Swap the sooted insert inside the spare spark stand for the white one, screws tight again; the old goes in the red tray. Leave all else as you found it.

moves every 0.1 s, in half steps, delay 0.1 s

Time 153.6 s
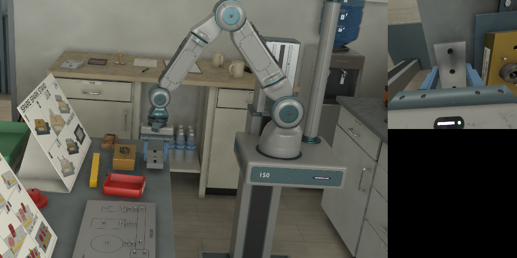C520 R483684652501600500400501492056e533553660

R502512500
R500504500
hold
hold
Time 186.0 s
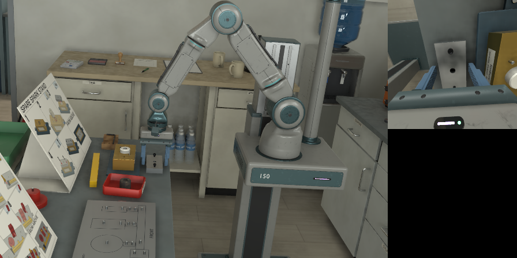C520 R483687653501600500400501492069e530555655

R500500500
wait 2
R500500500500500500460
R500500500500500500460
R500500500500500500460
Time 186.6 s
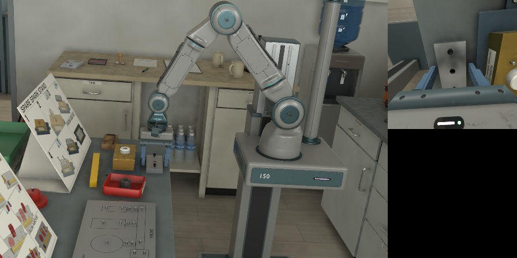C520 R483687653501600500400501492064e530555655

R500500500500500502490
R500500500500500500490
R500500500500500500490
R500498500
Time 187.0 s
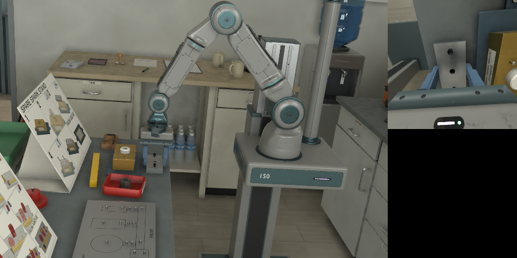C520 R482687653501600500400501492056e530555655

R500494500
R500486500
R500480500
R500474500
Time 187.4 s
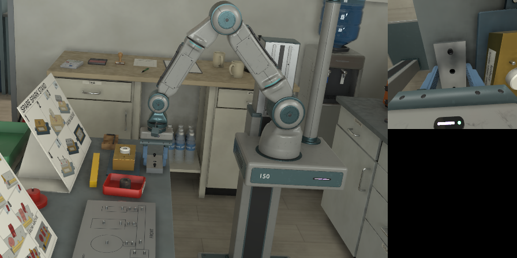C520 R483687652501600500400501492056e530555656

R500472500
R500466500
R500464500
R500466500
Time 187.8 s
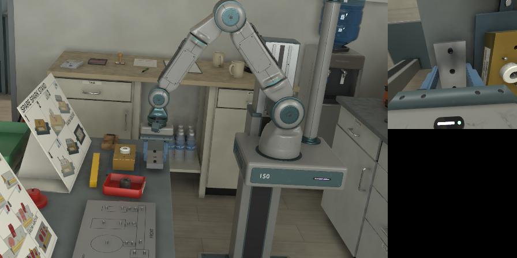C520 R483682652501600500400501492056e534552656

R500468500
R498460500
R492448498
R474442498
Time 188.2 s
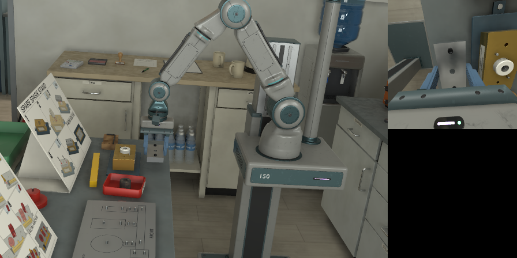C520 R482675652501600500400501492056e539548656

R451446498
R429460496
R419478494
R417494493501502502500
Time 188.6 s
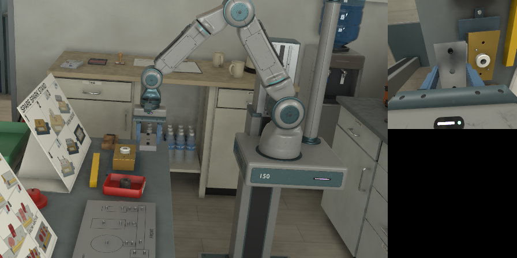C520 R471666652501600500400501492056e536550656

R421502494
R437510496
R463518499
R488516499
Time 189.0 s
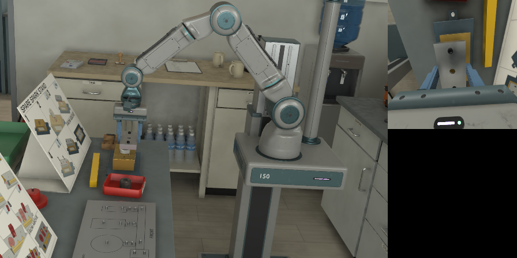C520 R458667651500600500400500493056e529556655

R500506500
hold
hold
R500494500
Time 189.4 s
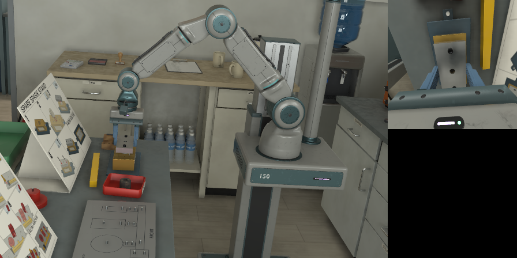C520 R456670651500600500400500493056e526558655

hold
R500498500
R502504500
R502508500
R502506500
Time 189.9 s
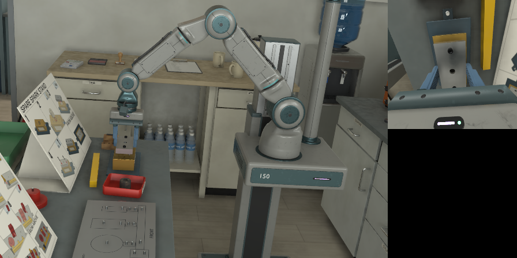C520 R456672651500600500400500493056e526559655

R500504500
R500504500
R500506500
R502506500
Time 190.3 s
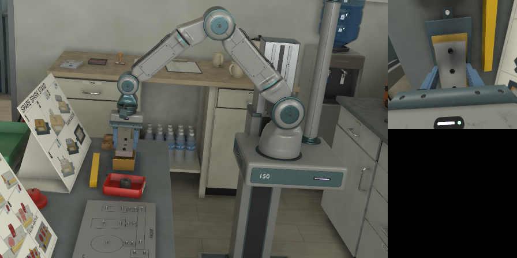C520 R456674651500600500400500493056e525560655

R501506502
hold
hold
hold
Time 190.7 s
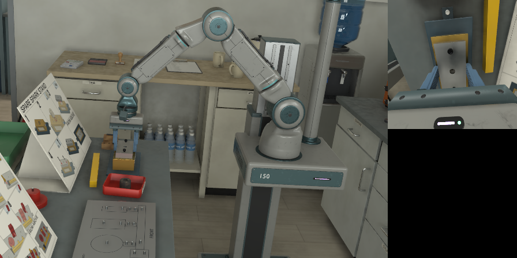C520 R456675651500600500400500493056e524560655

R500494500500500500500
hold
hold
hold
R502500500500500500510
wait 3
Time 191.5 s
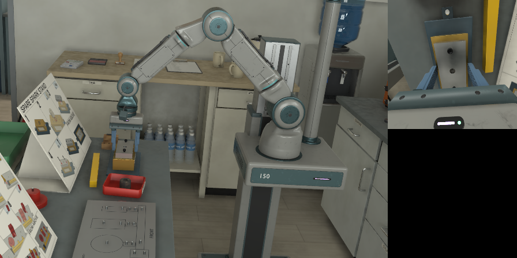C520 R456675651500600500400500493066e524560655

hold
R500486500500496500500
R500468498500490500500
R501456482502462500500
R503460462502426500500
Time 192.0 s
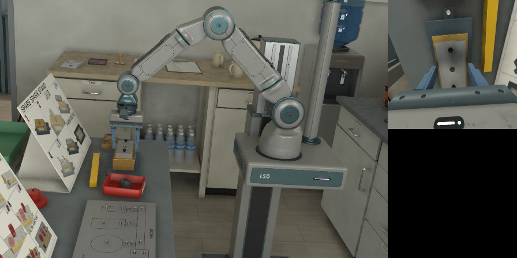C520 R456672651500600500400500490066e525559655

R504478450500400500500
R504500452500392500500
R503514464500400500500
R501520482500414500500
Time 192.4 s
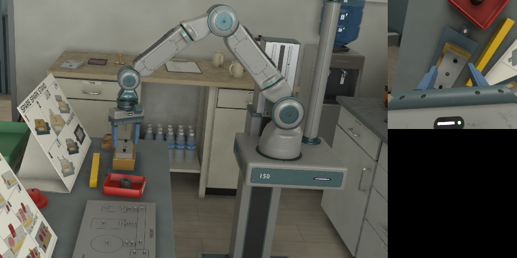C520 R457667642500600500424500435066e527558657

R499514496500442500500
R500508500500474500500
hold
hold
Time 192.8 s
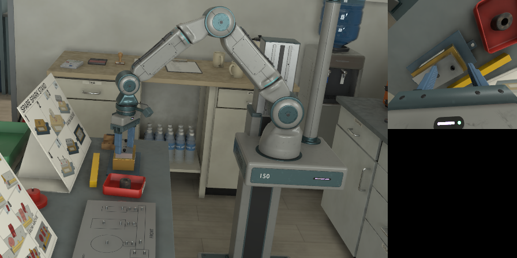C520 R457670640500600500459500409066e525559659

hold
R500498500500500500460
R500498500500500500460
R500500500500500500460
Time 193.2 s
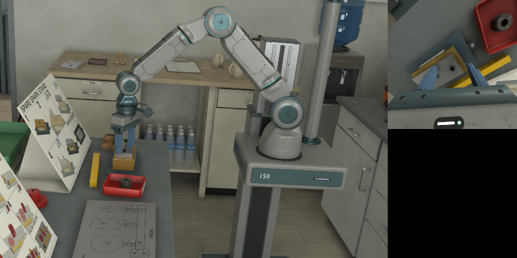C520 R457670640500600500459500409052e525559659

R500500500500500500464
hold
hold
hold
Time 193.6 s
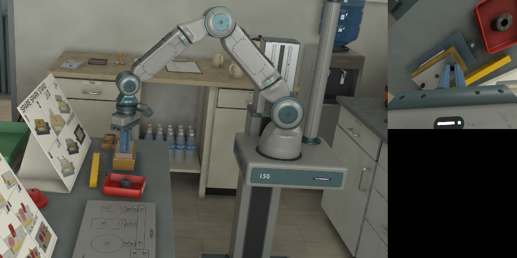C520 R457670640500600500459500409008e525559659

hold
R500500500500514500500
R500500500500560500500
R500500500500604500500
R500500500500624500500
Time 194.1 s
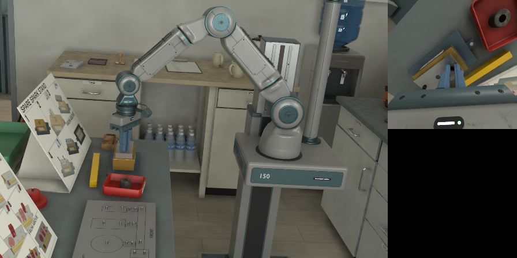C520 R457670640500600500437500423008e525559656

R500500500500626500500
R500500500500628500500
R500500500500628500500
R500500498498628500500
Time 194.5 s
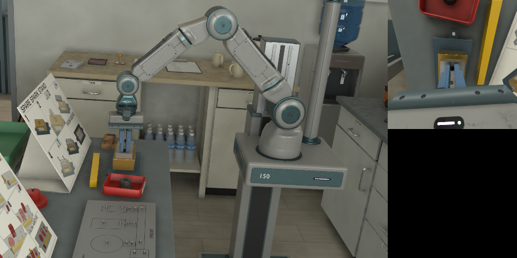C520 R457670640500600500400500501008e527559648

R500500498498628500500
R500500498500628500500
R500500498500626500500
R500500498500626500500
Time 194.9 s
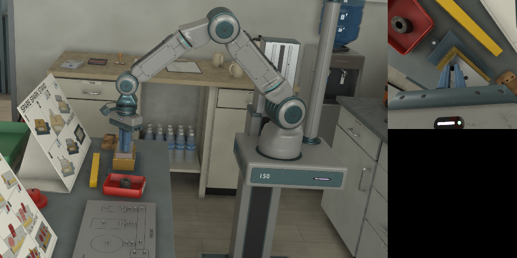C520 R457670640500600500430500571008e528559641

R500500498498628500500
R500500498498628500500
R499500498500628500500
R499500498500628500500
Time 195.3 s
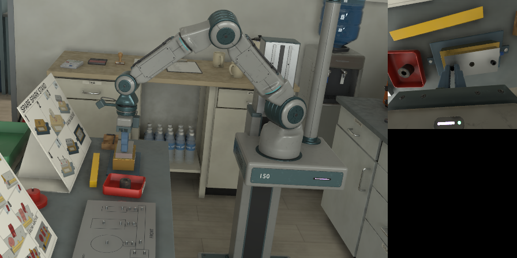C520 R457670640500600500523500597008e529562631

R499500498500628500500
R499500498498628501500
R500500498500628502500
R500500498500628502500
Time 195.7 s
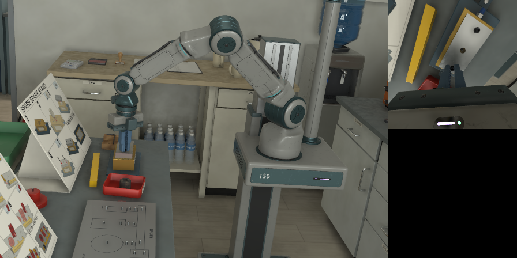C520 R457670640501600500585500553008e529565624

R500500498500628500500
R500500498498626500500
R500500498498626500500
R500500498500628502500
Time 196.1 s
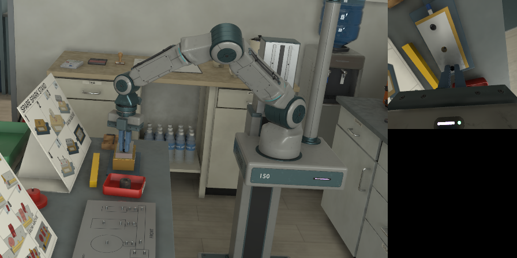C520 R457670640500600500590500457008e530571614

R500500498500614500500
R500500498500568500500
R500500498500524500500
hold
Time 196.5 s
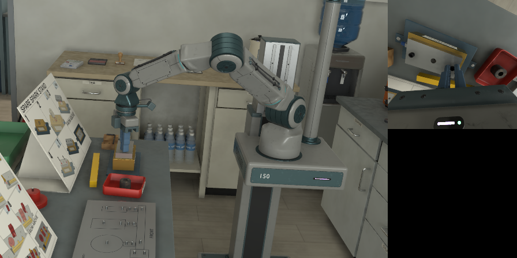C520 R457670640500600500546500411008e531575609

hold
R500500500500500500500
hold
hold
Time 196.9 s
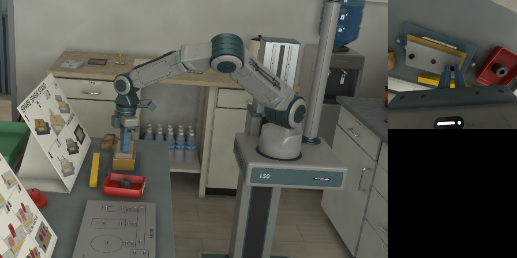C520 R457670640500600500546500411008e531575609

hold
R500500498500448500510
R501500496500398500507
R500500498500372500500
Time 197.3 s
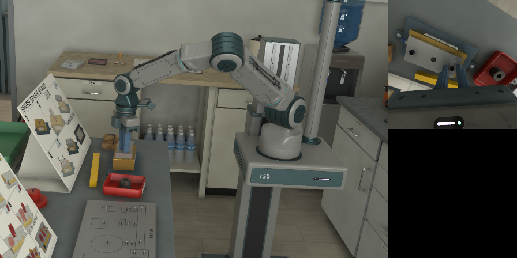C520 R457670639500600500564500423017e531574610

R502500500500372500500
R500500502500372498500
R500500502500372498500
R500500502500372500500
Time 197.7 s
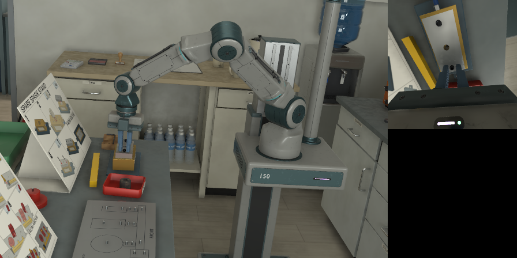C520 R457670639500600500599500513015e530567621

R502500500500372500500
R500498500500372500500
R500500500500372500500
R500500500500372500500
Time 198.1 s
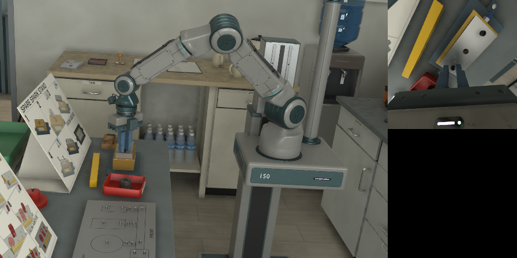C520 R457670639500600500552500586015e529563630

R502500500500372500500
R500500500502372500500
R500500500502372500500
R500498500500372500500
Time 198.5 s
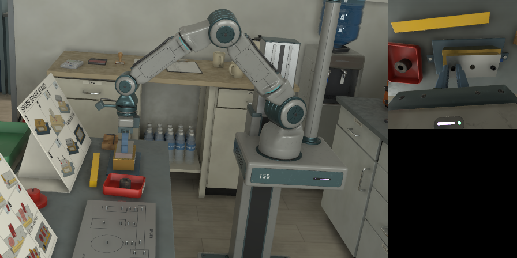C520 R457671639500600500476500597015e528561636

R500500500500372500500
R500500502500372500500
R500500500502372500500
R500498500502374500500
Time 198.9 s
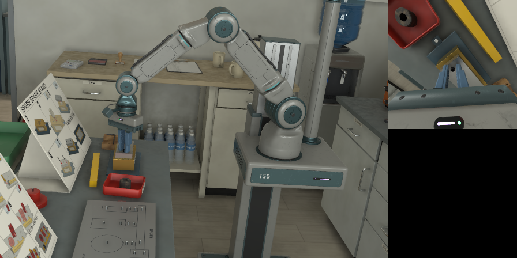C520 R457671639500600500409500542015e527559644

R502500500500374500500
R502500500500372500500
R500500502500372500500
R500500500500372500500
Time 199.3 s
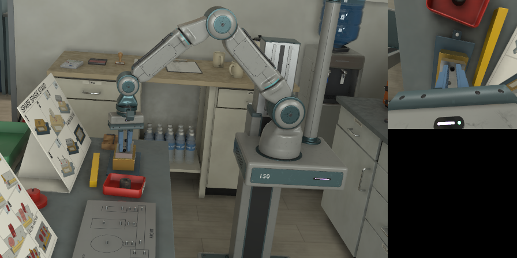C520 R457671640500600500411500455015e526559653

R500500500500380500500
R500500500500422502500
R500500500500468502500
hold
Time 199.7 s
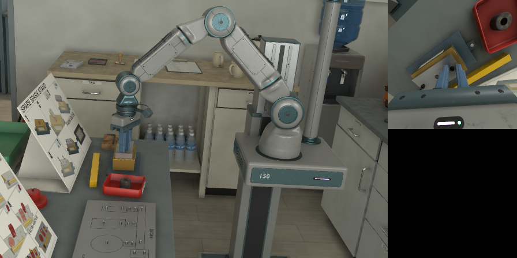C520 R457671640500600500459500409015e525560660

hold
R500500500500552500485
R500500498500600500500
R500500498500626500500
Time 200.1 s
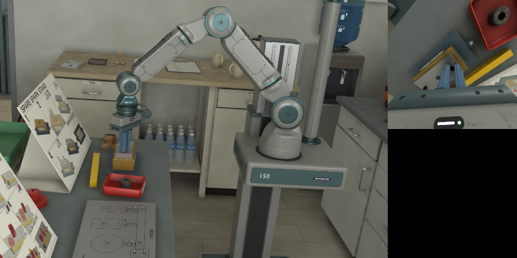C520 R457671640500600500432500427009e525559657

R500500498498628500500
R500500498498628500500
R500500498498628500500
R500500498498628500500
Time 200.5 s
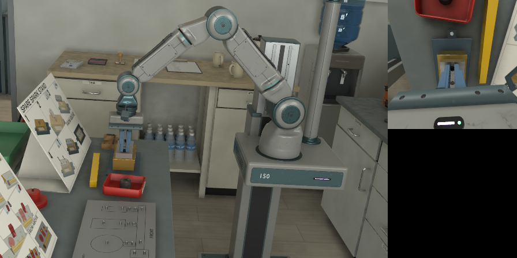C520 R457671640500600500400500496008e526559651

R500500498498628500500
R500500498498628500500
R500500498498628500500
R500500498498628500500
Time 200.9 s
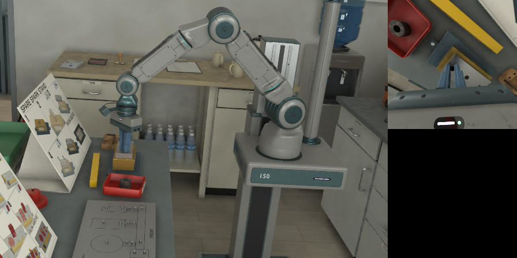C520 R457671640500600500435500576008e527559642

R500500498498628500500
R500500498498628500500
R500500498498628500500
R500500498498628500500
